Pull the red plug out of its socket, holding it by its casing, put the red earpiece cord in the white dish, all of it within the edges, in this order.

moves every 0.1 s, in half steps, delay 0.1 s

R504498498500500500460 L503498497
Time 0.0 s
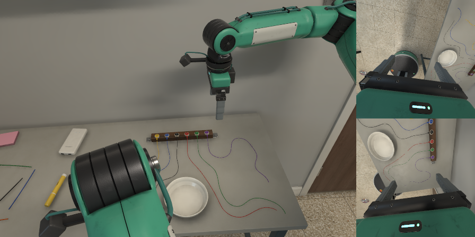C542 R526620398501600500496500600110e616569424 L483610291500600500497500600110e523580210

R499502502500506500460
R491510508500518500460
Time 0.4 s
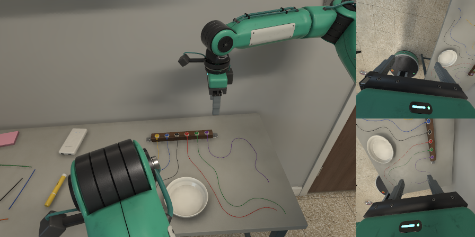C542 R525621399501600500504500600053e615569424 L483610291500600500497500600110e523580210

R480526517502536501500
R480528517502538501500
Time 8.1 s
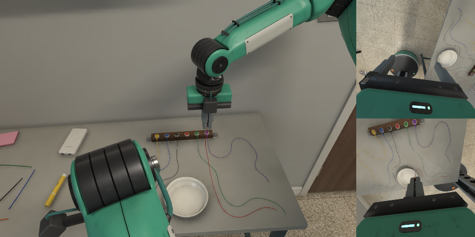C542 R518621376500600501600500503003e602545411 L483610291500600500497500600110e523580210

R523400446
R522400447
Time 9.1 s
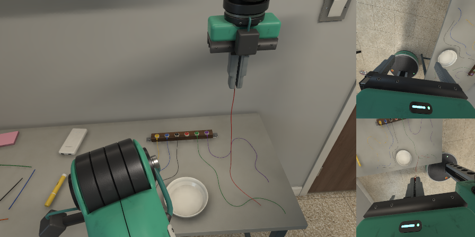C542 R528569351500600500600500504003e609526398 L483610292500600500497500600110e523580210

R458410487e447482470
R438424504e434486469
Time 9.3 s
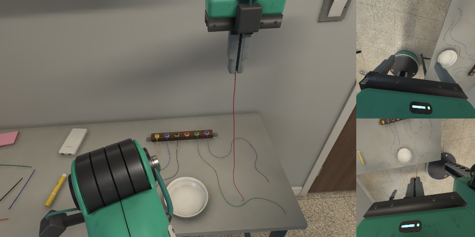C542 R525558349500600501600500504003e606523395 L483610291500600500497500600110e523580210

R427448514
R429466515
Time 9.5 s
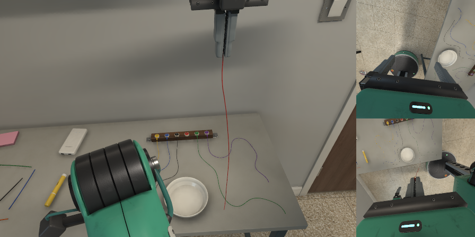C542 R518551349500600500600500504003e600522391 L483610291500600500497500600110e523580210

R436484513e442504479
R445494511e441516491
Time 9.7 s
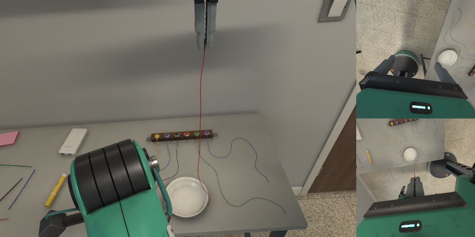C542 R510548351501600500600499504003e594520388 L483611292500600500497500600110e523580210

R455500509e451516495
R465498507e465506488
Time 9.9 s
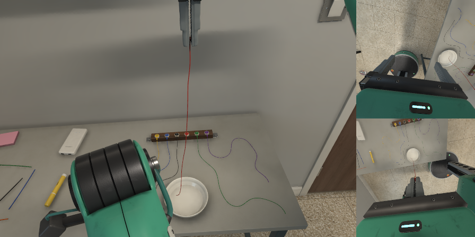C542 R505548352500600500600500504003e588522387 L483610291500600500497500600110e523580210

R479498503
R489498501
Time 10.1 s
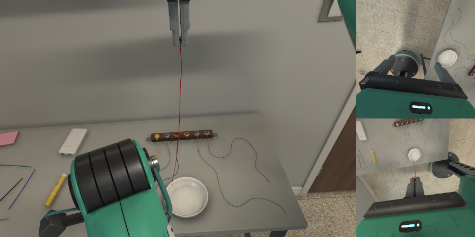C542 R501548353500600500600500504003e585522386 L483611292500600500497500600110e523580210

hold
hold
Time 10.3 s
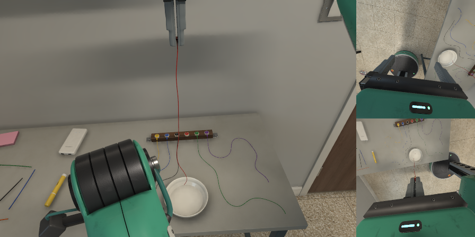C542 R500548353500600500600500504003e584522385 L483610291500600500497500600110e523580210

R501498498
hold
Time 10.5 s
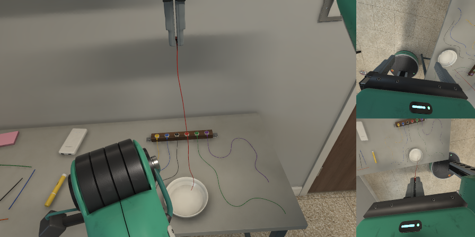C542 R500548353500600500600500504003e583522385 L483610291500600500497500600110e523580210

hold
R503506497
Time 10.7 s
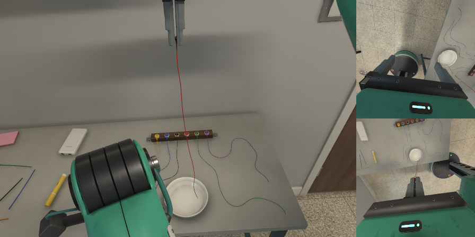C542 R500548353500600500600500504003e583522385 L483610291500600500497500600110e523580210

R503518497
R503540500
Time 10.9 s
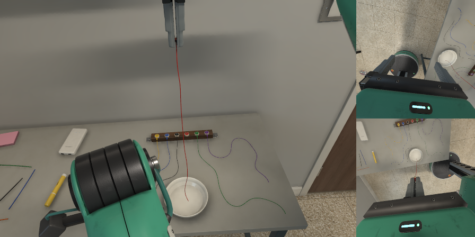C542 R500549353500600500600500504003e583522385 L483610291500600500497500600110e523580210

R503558505
R507568525
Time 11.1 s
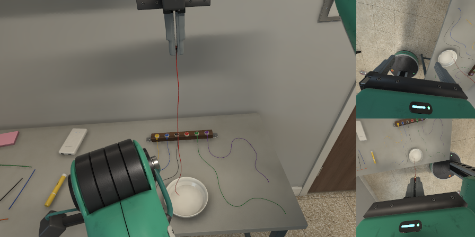C542 R500554354500600500600500504003e584524387 L483610291500600500497500600110e523580210

R506570542499500502500
R484568539
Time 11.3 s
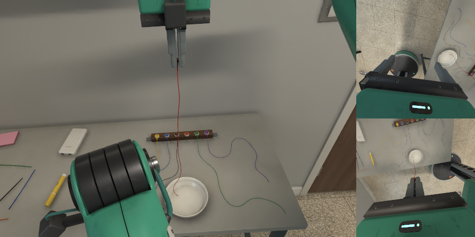C542 R500562357500600500600500504003e585526390 L483610291500600500497500600110e523580210

R457564519
R447562478
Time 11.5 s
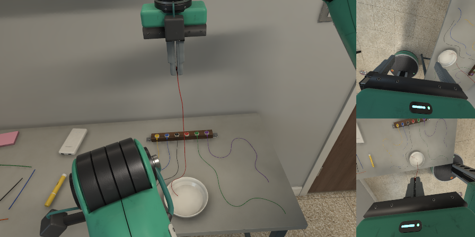C542 R498569361499600499600501504003e585530394 L483610292500600500497500600110e523580210

R455560445e446510477
R486558424e456522493
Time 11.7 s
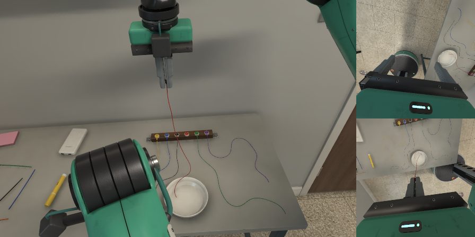C542 R492576358500600500600500504003e580531393 L483611292500600500497500600110e523580210

R517558425e475524507
R551558444e503518521
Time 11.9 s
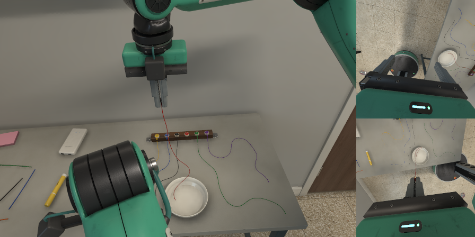C542 R491583350500600500600500504003e576533392 L483611291500600500497500600110e523580210

R571560467e523518531
R577560500e537528546
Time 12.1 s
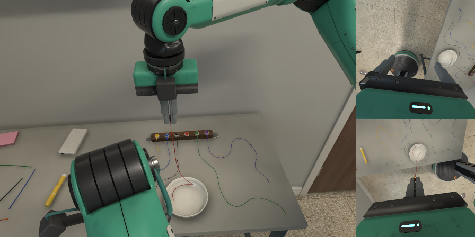C542 R497589345499600500600501504003e576534394 L483610292500600500498500600110e523580210

R569560531e542542555
R544560559e537550556
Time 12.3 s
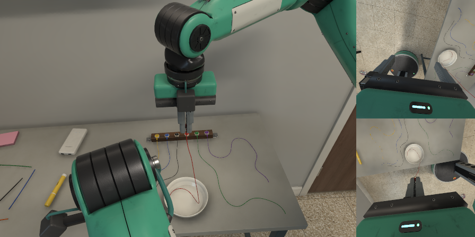C542 R504596346499600500600501504003e581537398 L483610291500600500497500600110e523580210

R515560571e522552545
R479560567e495540524
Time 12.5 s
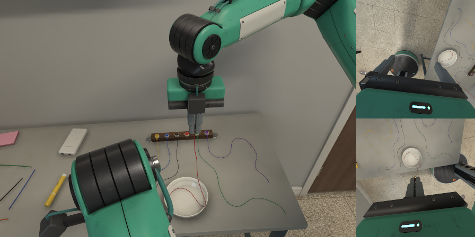C542 R508602353499600499600501504003e585542405 L483610291500600500497500600110e523580210

R451560553e470526503
R432560523e445510481
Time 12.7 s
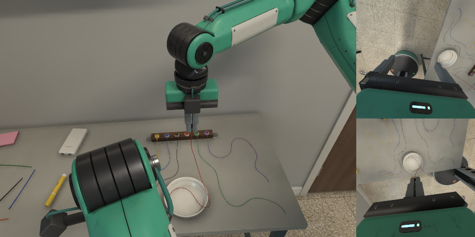C542 R505609360500600499600500504003e586547408 L483610292500600500497500600110e523580210

R428558491e428502467
R440558456e423498457
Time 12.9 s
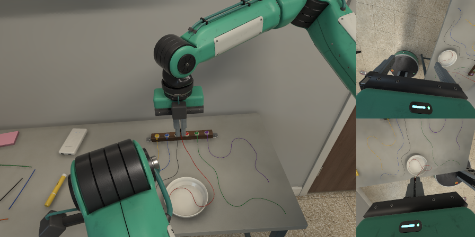C542 R497615362500600499600500504003e581548407 L483610291500600500497500600110e523580210

R463558433e430498455
R497558424e449500467
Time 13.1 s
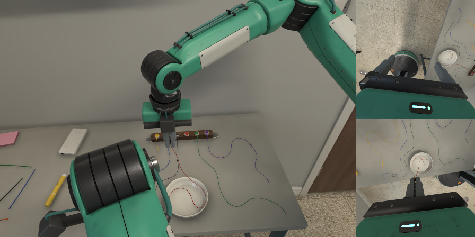C542 R491622357500600500600500504003e573548403 L483611291500600500497500600110e523580210

R527558426e467502480
R557558446e493506499
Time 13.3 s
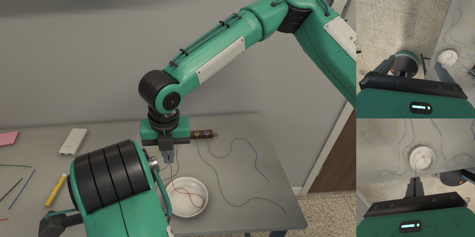C542 R491628350500600500600500504003e568548399 L483610291500600500497500600110e523580210

R575560475e511516518
R575560512e529522533
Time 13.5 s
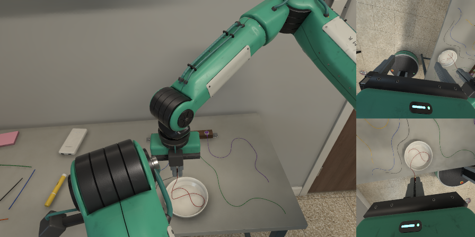C542 R498635345499600500600501504003e567548399 L483610291500600500497500600110e523580210

R561560542e535524536
R534560564
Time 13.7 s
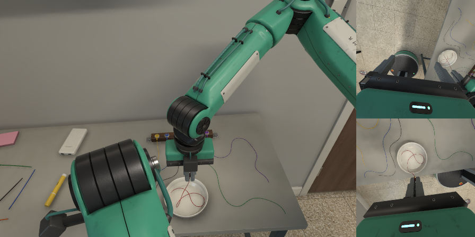C542 R505642347499600500600501504003e571550402 L483610291500600500497500600110e523580210

R504560572
R468560565
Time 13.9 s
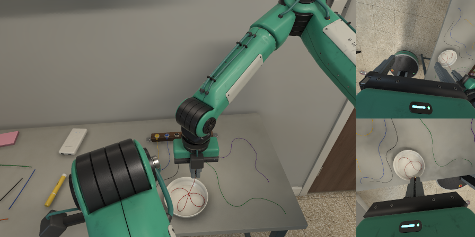C542 R508648355499600499600501504003e575553407 L483610292500600500497500600110e523580210

R442560545503500500500
R429558512
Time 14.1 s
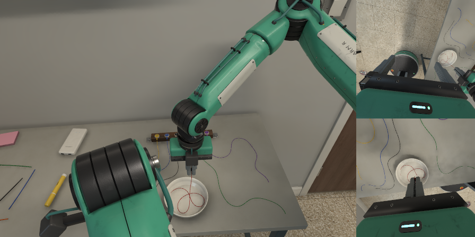C542 R503655361500600499600500504003e575557408 L483610292500600500497500600110e523580210

R430558479
R455556451
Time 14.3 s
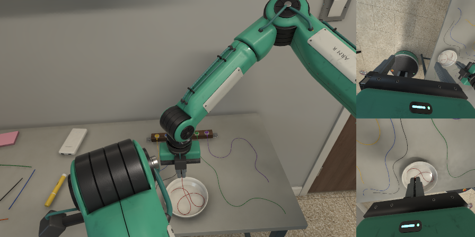C542 R496661362500600500600500504003e568559405 L483611291500600500497500600110e523580210

R484554436
R511548441
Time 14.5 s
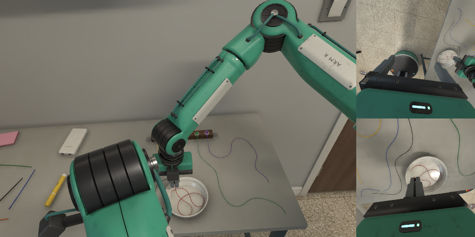C542 R492668356500600500600500504003e559560400 L483611291500600500497500600110e523580210

R528544458
R532538478
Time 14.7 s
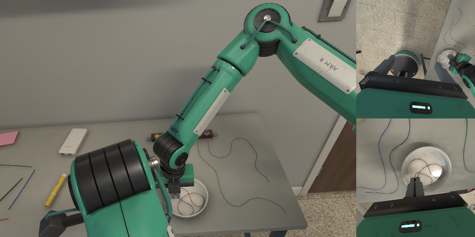C542 R493673351500600500600500504003e554561396 L483610291500600500497500600110e523580210

R529532491
R521522497
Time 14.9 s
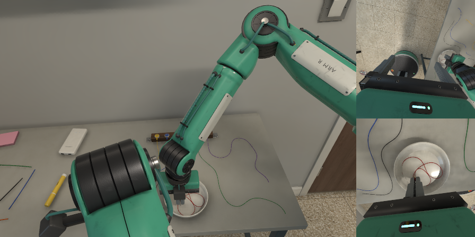C542 R496677349499600500600501504003e553562395 L483610291500600500497500600110e523580210

R513512501
hold
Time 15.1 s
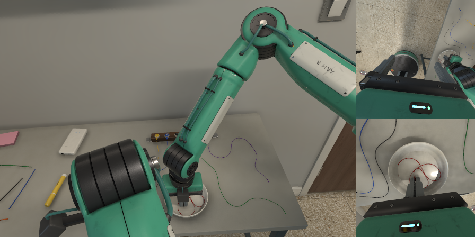C542 R498679349500600500600500504003e553563396 L483610291500600500497500600110e523580210

R504500498
hold
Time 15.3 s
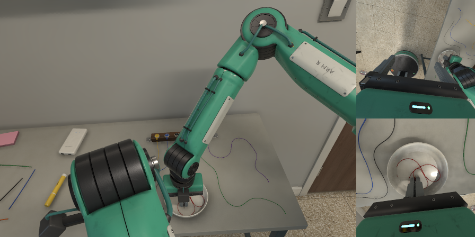C542 R499680349500600500600500504003e553563396 L483610291500600500497500600110e523580210

hold
R501496498500500500519
hold
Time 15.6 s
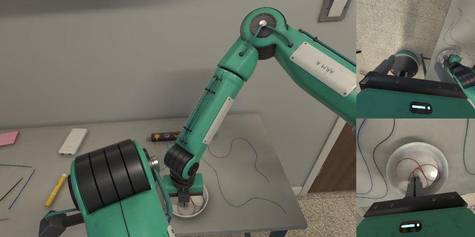C542 R499680349500600500600500504003e553563396 L483610291500600500497500600110e523580210

hold
hold
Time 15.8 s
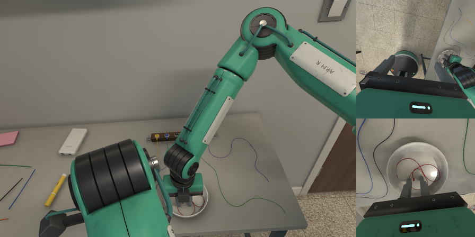C542 R499680349500600500600500504022e553563396 L483610291500600500497500600110e523580210

R501496498
R501488498
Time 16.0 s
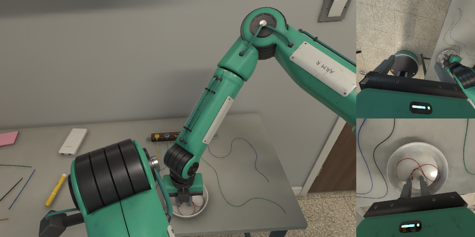C542 R499680349500600500600500504022e553563396 L483610291500600500497500600110e523580210

R501476498
R503456497
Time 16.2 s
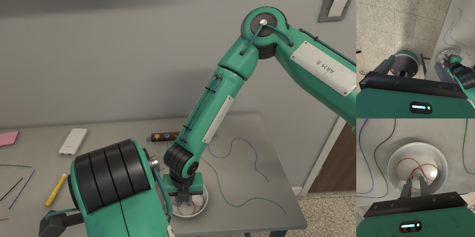C542 R498678349500600500600500504022e553563396 L483610291500600500497500600110e523580210

R503438497
R504416498
